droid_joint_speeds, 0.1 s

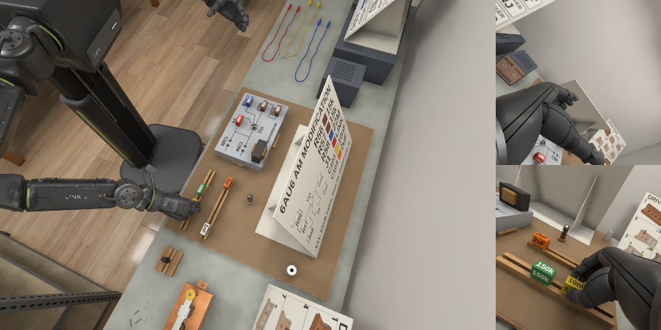R joints 79 85 -114 108 23 -16 88, 480 -389 45, 20 28 -94, 97 -17 16, 12, tips 13 27 105, 20 52 106, 5 51 105, -8 33 53, -18 33 48. L joints 28 54 -32 131 39 -24 128, 491 83 327, 17 -98 12, -97 -14 18, 81, tips 13 10 103, 18 -89 104, 3 -89 105, -11 -90 102, -24 -88 86. Torso joints 766. Base. Camera 714 -563 820, -12 40 -91, 97 23 -2

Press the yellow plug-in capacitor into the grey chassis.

[0.29, 0.15, 0.08, 0.27, 0.82, -0.31, -0.77, 1.00, 0.000, 0.000, 0.000, 0.000, 0.000, 0.000, 0.000, 0.000, 0.000, 0.000, 0.000, 0.000, 0.005, 0.000, -0.014, -0.01, 0.00, 0.01, 0.01, 0.00, 0.00, 0.00, 0.00, 0.000, 0.000, 0.000, 0.000, 0.000, 0.000, 0.000, 0.000, 0.000, 0.000, 0.000, 0.000, 0.000, 0.000, 0.000, 0.000, 0.000, 0.000, 0.00]
